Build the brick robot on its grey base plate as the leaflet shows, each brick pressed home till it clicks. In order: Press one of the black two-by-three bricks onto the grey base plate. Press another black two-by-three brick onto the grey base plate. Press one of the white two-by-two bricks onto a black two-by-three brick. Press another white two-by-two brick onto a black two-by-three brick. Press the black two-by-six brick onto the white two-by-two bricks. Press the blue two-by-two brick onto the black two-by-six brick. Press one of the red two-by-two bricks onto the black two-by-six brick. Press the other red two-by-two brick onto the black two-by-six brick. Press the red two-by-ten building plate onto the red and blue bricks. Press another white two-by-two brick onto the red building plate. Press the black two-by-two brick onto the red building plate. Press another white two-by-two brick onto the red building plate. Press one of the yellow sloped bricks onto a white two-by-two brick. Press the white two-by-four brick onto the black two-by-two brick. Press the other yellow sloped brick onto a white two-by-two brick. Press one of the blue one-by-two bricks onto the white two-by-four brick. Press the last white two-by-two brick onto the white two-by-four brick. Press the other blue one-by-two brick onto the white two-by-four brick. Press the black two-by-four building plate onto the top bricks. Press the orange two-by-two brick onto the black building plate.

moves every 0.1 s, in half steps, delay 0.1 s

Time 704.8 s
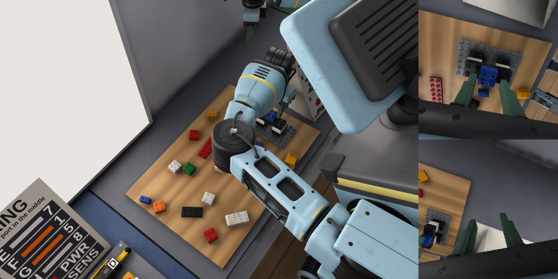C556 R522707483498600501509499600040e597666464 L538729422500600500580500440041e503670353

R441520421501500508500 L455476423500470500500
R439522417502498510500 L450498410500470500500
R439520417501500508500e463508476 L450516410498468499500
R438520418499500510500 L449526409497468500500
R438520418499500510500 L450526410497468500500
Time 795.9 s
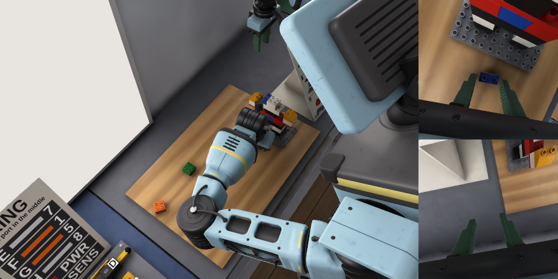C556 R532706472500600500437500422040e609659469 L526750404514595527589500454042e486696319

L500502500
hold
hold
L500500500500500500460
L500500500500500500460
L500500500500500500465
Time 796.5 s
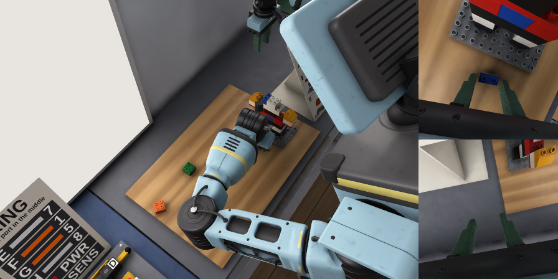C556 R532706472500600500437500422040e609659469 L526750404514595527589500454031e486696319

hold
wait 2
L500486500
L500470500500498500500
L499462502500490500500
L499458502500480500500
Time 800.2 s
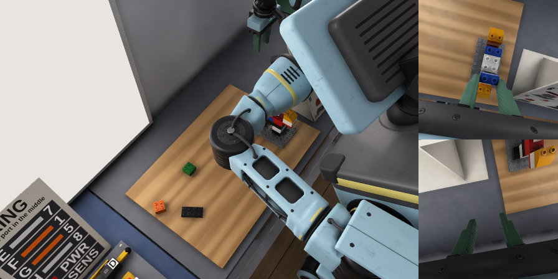C556 R532706472500600500437500422040e609659469 L544712419476595520562499578031e504668353

L499520502
L499516502
L499512502
L500510500
L500510500
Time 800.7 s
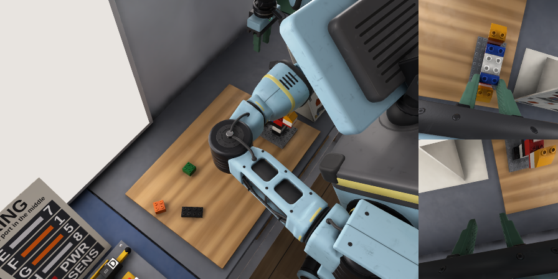C556 R532706472500600500437500422040e609659469 L544717419476595520562499578031e503671353

L500512500
L499514502
L499512502
L499512502
hold
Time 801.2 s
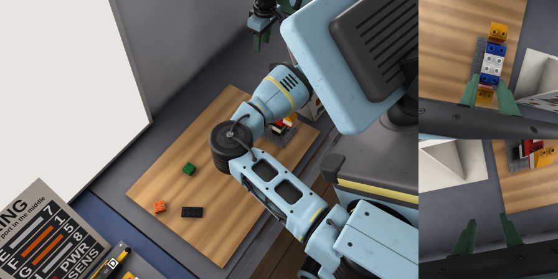C556 R532706471500600500437500422040e609659469 L544718419476595520562499578031e503672353

L500504500
L500496500
L500494500
hold
hold
hold
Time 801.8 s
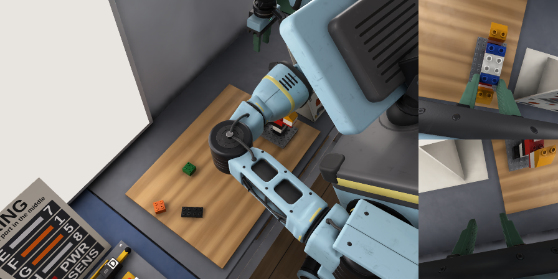C556 R532706472500600500437500422040e609659469 L544718419477595520562499578031e503671353

L500500500
L500502500500500500510
hold
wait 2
L500498500
L500488500
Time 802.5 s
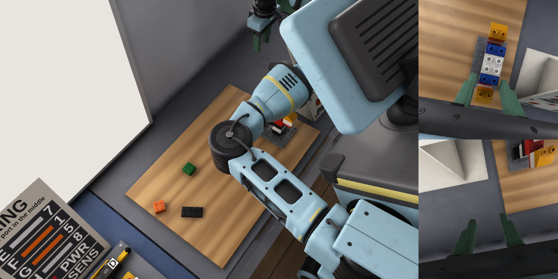C556 R532706472500600500437500422040e609659469 L544718419477595520562499578041e503671353

L498472499
L494452495498496499500
L488438487498492496500e489454488
L466442469497488495500e474442472
L448456450495486493500e456446450
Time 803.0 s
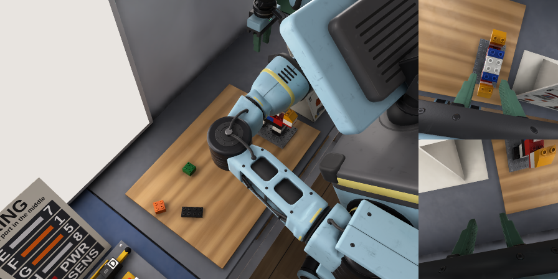C556 R532706472500600500437500422040e609658469 L543708417477596518560499580041e502665352

L437488438495486493500
L432514435495484493500
L432538432492484494500
L434536436495486493500
L434540436497486495500
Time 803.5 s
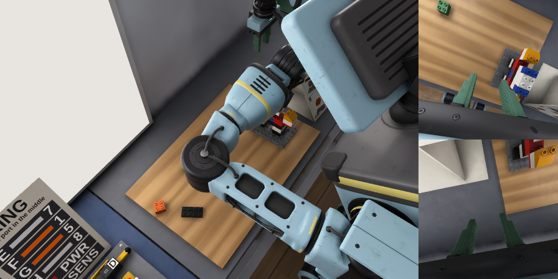C556 R532706472500600500437500422040e609658469 L526707401481598511548499588041e489662335

L434540436497484495500
L434540436495484493500
L434540436495486493500
L434540436496486492500
L437538436496486492500
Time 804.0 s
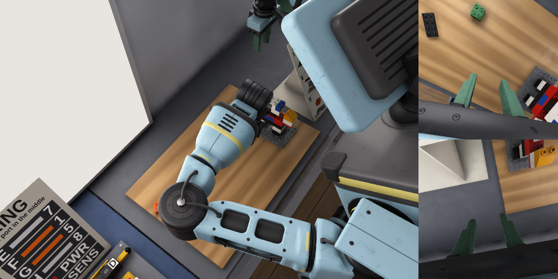C556 R532706472500600500437500422040e609658469 L507718383486599506535499594041e479670312

L437538436497484495500e486514420
L435538437497484495500e491512421
L435538437498486493500e498518422
L432538437498486493500e504524422
L435544437498484493500
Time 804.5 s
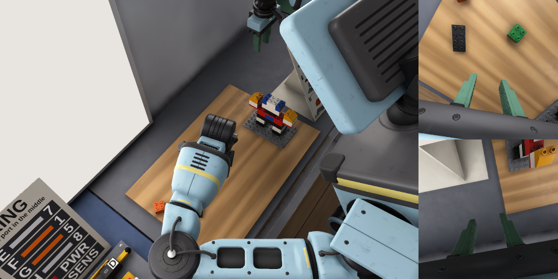C556 R532706472500600500437500422040e609658469 L490728365492600502521499598041e476675289

L440546441498484493500
L449546449498488493500
L460544461500490494500
L475538476500492497500
L489528488498494499500
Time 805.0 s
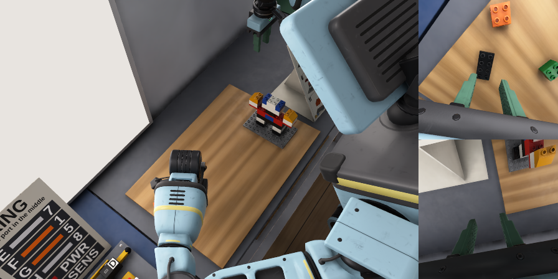C556 R532706472500600500437500422040e609658469 L475741350499600500508500600041e478680273

L497516497
hold
hold
hold
L500510500
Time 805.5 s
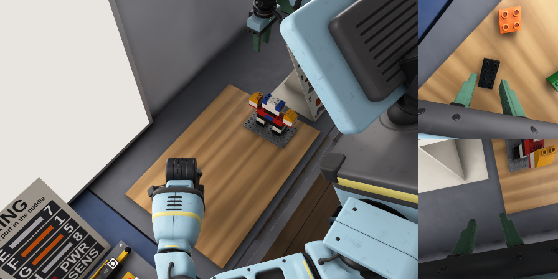C556 R532706472500600500437500422040e609658469 L473745349500600500506500600041e479682273

L500520500
L500528500
L500530500
L500524500
L500516500
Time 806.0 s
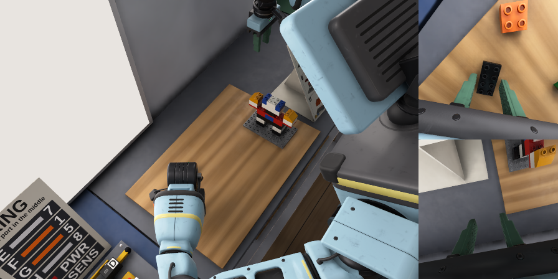C556 R532706472500600500437500422040e609658469 L473751349500600500506500600041e479684273

hold
hold
hold
L500500500500500500460
hold
hold
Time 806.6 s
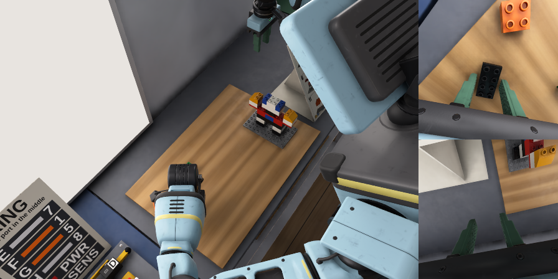C556 R532706472500600500437500422040e609658469 L473752349500600500506500600031e479685273

hold
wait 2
L508494509500502500500
L519486521500504500500
L531476537500508500500e491490532
L542470549500512500500
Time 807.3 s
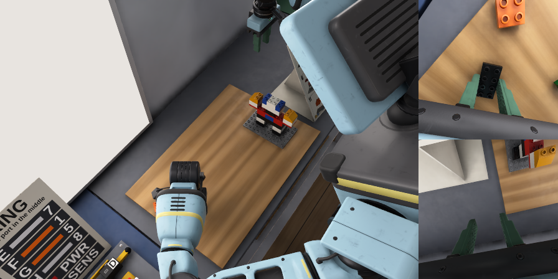C556 R532706472500600500437500422040e609658469 L475751351500600500507500600031e479685275

L553462561500514500500
L561456567500516500500
L564456570500518500500
L563456572501518498500
L563456572501516498500e505480583
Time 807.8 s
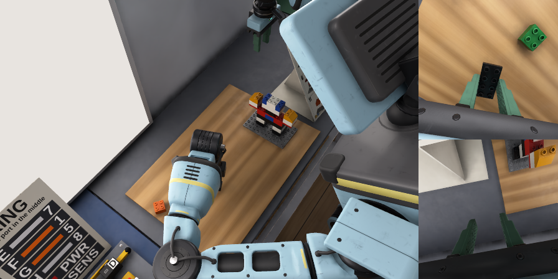C556 R532706472500600500437500422040e609659469 L490740368499600500521500598031e477683292

L561456570500516500500
L563454572500516500500
L564454573500518500500
L563454572500518500500
L561456570500516500500
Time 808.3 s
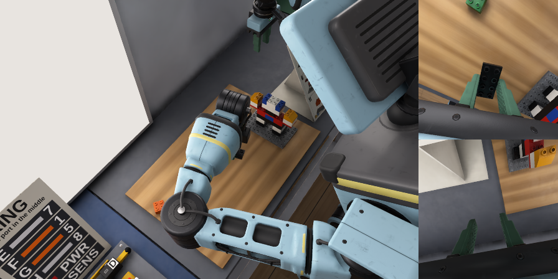C556 R532706472500600500437500422040e609659469 L507728388500600500537500593031e480678316

L563456572501516498500
L561456570503516500500
L561456570502516501500
L562458569500516500500
L561464567500516500500
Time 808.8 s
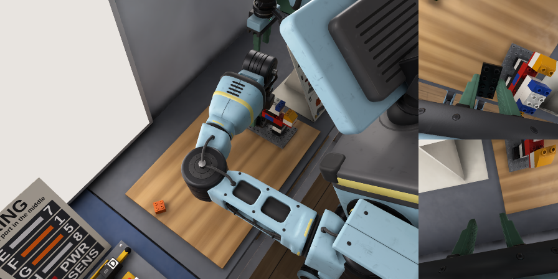C556 R532706472500600500437500422040e609658469 L526714409500600500553500585031e494669343

L555474562502514501500
L542486549503512500500
L528500532503508500500
L514510517500504500500
L506514508500502500500
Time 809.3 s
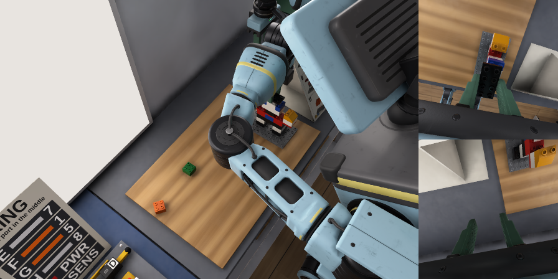C556 R532706472500600500437500422040e609658469 L537710422500600500561500579031e504667353

hold
hold
L500500500
hold
L500502500
L500508500500502500500
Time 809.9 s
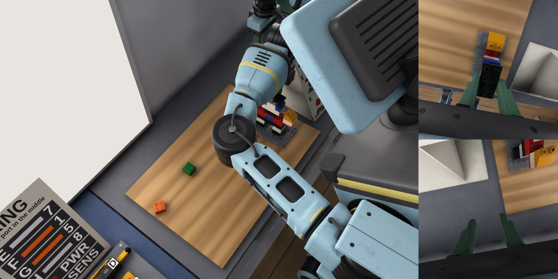C556 R532706472500600500437500422040e609659469 L538712423500600500562500578031e505667354

L501514498
L501514498
L500512500
L500514500
L500520500
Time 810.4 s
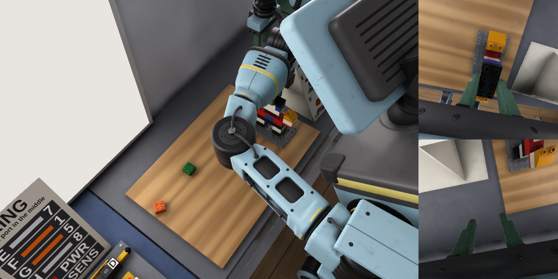C556 R532706472500600500437500422040e609659469 L538715423500600500563500578031e505669354

L500528500
L500536500
L500532500
L500528500
L500512500
L500496500
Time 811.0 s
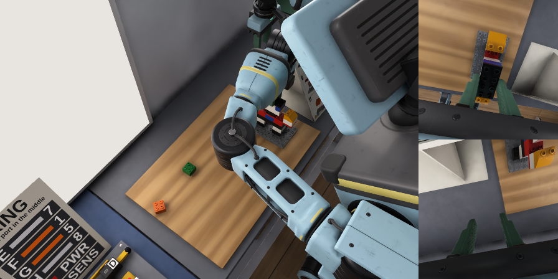C556 R532706471500600500437500422040e609659469 L538716423500600501563499578031e505670354

L500492500
hold
hold
hold
hold
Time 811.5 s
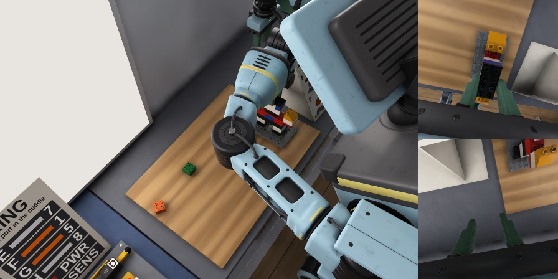C556 R532706472500600500437500422040e609659469 L538715423500600500563500578031e505669354

L500502500
L500504500500500500510
hold
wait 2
L500498500
L498486499
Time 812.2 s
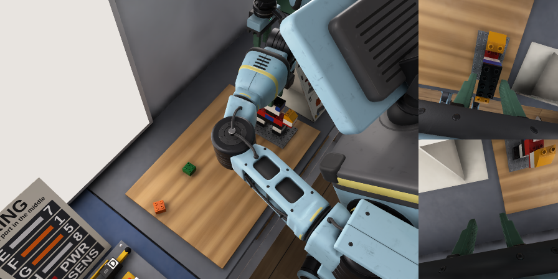C556 R532706472500600500437500422040e609658469 L538715423500600500563500578041e505669354

L497470497
L487454491500504500500
L471446478500508500500
L448464459500510500500
L427492443500514500500
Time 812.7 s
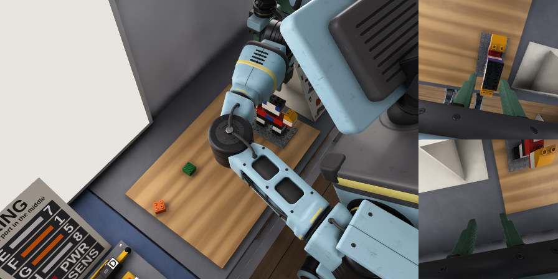C556 R532706472500600500437500422040e609659469 L535706421500600501565499576041e503665352

L420518440498514499500
L421534438498514499500
L423538440500516500500
L423540440500514500500
L423540440498514499500
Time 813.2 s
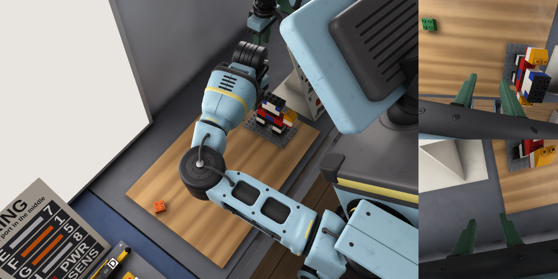C556 R532706472500600500437500422040e609659469 L514710404500600501575499566041e487669333

L423540440498514499500
L421540438499514502500
L423540440499514502500
L423540440500516500500
L421540441500516500500e486512430
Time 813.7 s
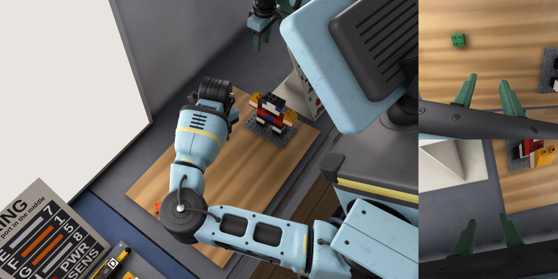C556 R532706472500600500437500422040e609659469 L493721387500600500583500556041e479675312

L423540440500514500500e489508433
L423540440500514500500e492508435
L424540441500514500500
L423540440500514500500
L421540438500514500500
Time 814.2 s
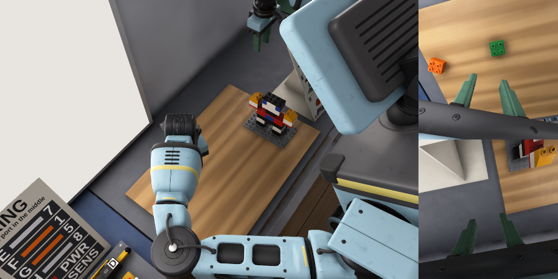C556 R532706472500600500437500422040e609659469 L469734369501600500591499542041e476679291

L424538441499514502500
L433534449499512502500
L446528459500510500500
L459520468500508500500
L473514480502506501500
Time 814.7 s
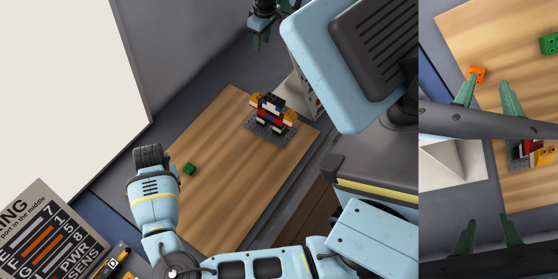C556 R532706472500600500437500422040e609659469 L452743356501600500595499532041e477681283

L487506491
hold
L500500500
hold
L500502500
L500508500
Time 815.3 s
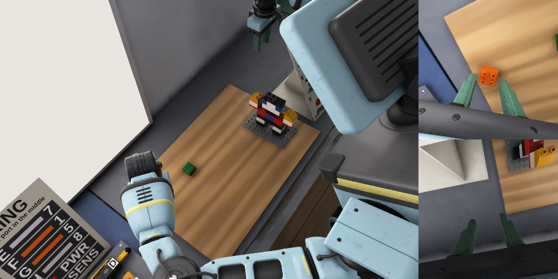C556 R532706472500600500437500422040e609659469 L449744353500600500596500529041e477682282

L500516500500498500500
L502524501
L502524501
L500520500
L500514500
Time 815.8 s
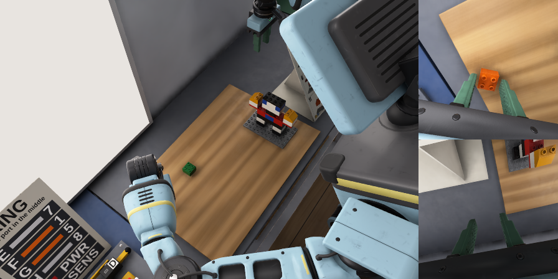C556 R532706472500600500437500422040e609659469 L449749353500600500595500530041e477684282

hold
L500502500
hold
hold
L500500500500500500460
hold
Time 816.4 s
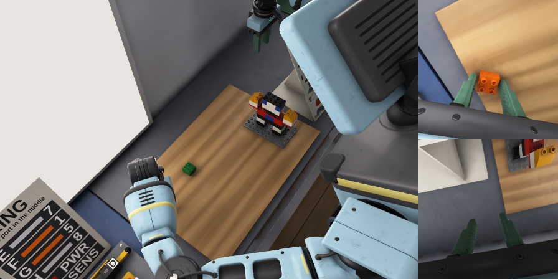C556 R532706472500600500437500422040e609659469 L449751353500600500595500530041e477685282

hold
hold
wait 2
L511494509500498500500
L524486518500496500500
L539478531499492502500
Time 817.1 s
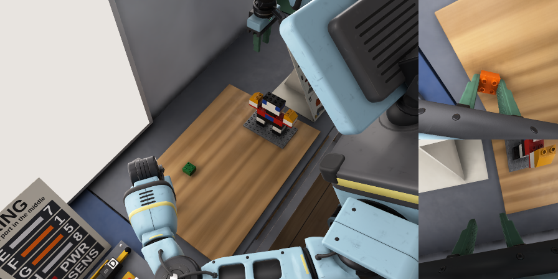C556 R532706472500600500437500422040e609659469 L450750354500600500595500531031e477684283

L553472543500490500500e496488526
L567464551498488499500
L574460558498486499500
L577460560500486500500
L577458560500486500500
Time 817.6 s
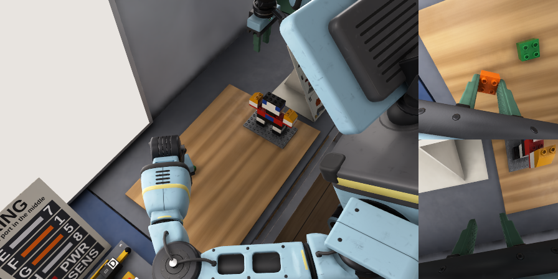C556 R532706472500600500437500422040e609659469 L465742366500600500592500540031e477682290

L577458560500486500500
L579458562500484500500
L580460560498484499500e508482567
L579458562501486498500
L577458560501486498500
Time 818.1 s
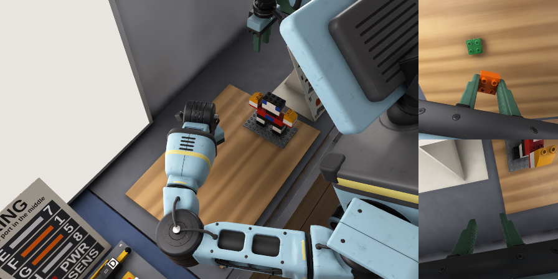C556 R532706472500600500437500422040e609659469 L487731383500600500585500553031e478679307

L577458560500486500500
L577460560500486500500
L577458560500486500500
L577458560500486500500
L579458562500486500500
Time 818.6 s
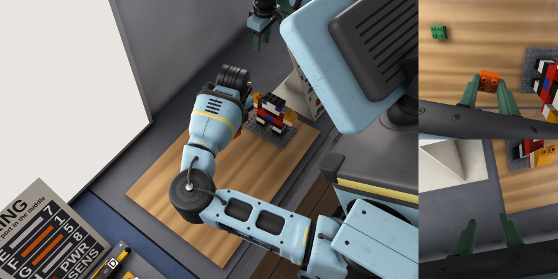C556 R532706472500600500437500422040e609659469 L508719400500600500577500564031e484674327

L579460562500484500500
L577460560502484501500
L573468557502486501500
L568476553501488498500
L553490540501492498500
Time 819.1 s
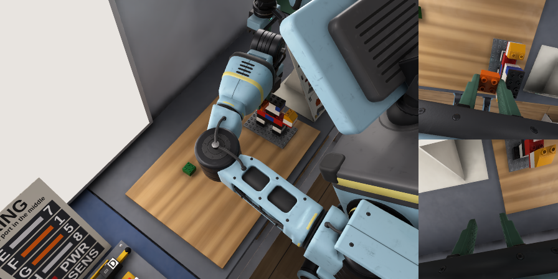C556 R532706472500600500437500422040e609659469 L530708416500600500567501575031e498667348

L535502527502494501500
L518510516
L508512506500498500500
L502510501
hold
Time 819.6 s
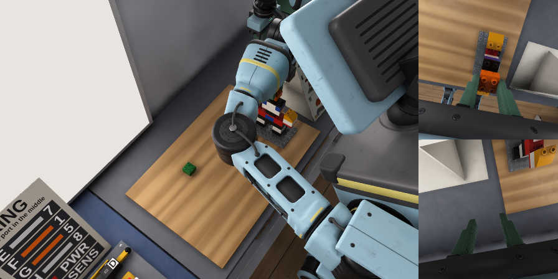C556 R532706472500600500437500422040e609659469 L538709423500600500563500578031e506667355

hold
hold
L500502500501500498500
L501504498
L501508498
L500510500
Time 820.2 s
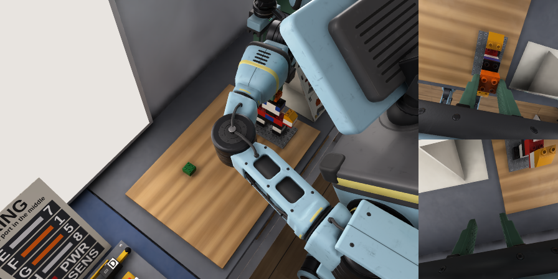C556 R532706472500600500437500422040e609659469 L538709423501600500562499578031e505667354

L500508500
L500508500
L500510500
L500518500
L500524500500500500500
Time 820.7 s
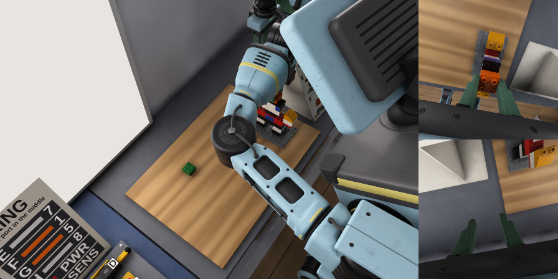C556 R532706471500600500437500422040e609659469 L538711423500600501562499578031e505668354

L500528500
L500522500
L500520500
L500508500
L500498500
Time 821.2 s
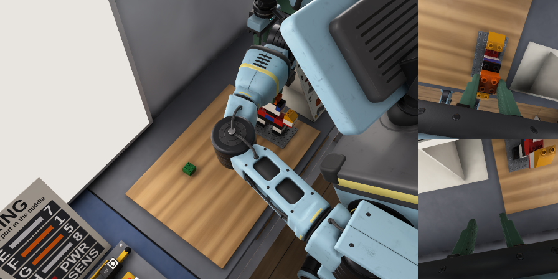C556 R532706471500600500437500422040e609659469 L538712423500600501562499578031e505669354

L500496500
hold
hold
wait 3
L500500500500500500510
hold
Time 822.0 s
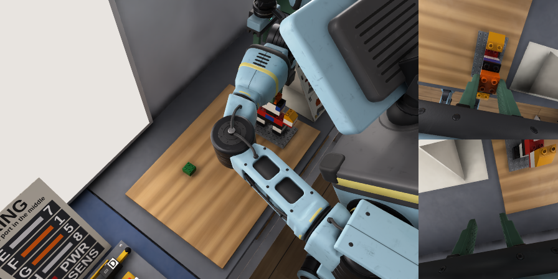C556 R532706472500600500437500422040e609659469 L538712423500600501562499578031e505669354

L500502500
hold
L500498500
L500488500
L500474497
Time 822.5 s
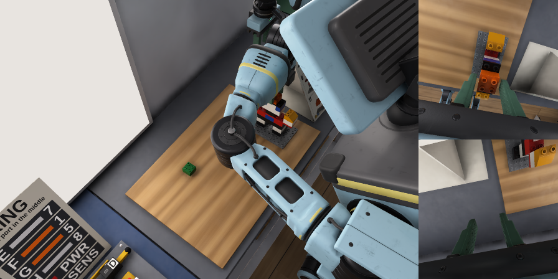C556 R532706472500600500437500422040e609659469 L538712423500600501562499578041e505669354

L495460488
L488450474500500500529e480468480
L480452452e461452459
L475462431e450464447
L471474420e447482439
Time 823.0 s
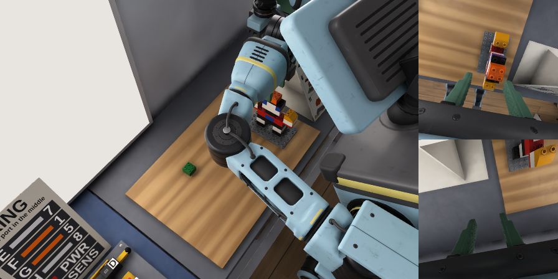C556 R532706472500600500437500422040e609658469 L536701417500600501563499578063e500661350

L469486416e446484431
L468494415e448476425
L469504416e456490426
L471510423498500499500e460504429
L476518432
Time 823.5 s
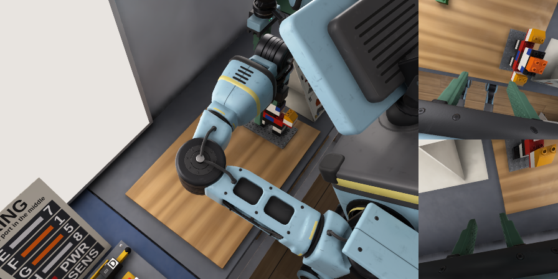C556 R532706472500600500437500422040e609659469 L527698392500600502563499578070e484656326

L485524456
L493524478
L496516492
hold
hold
